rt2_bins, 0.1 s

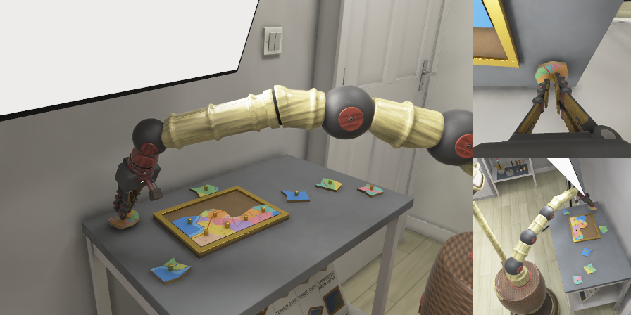R 915 368 49, 53 -9 -84, 17 99 0, 10. Base. Camera 188 941 529, 51 -78 -35, -84 -55 1

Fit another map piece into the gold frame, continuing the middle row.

0 124 125 133 128 130 132 242 128 128 128
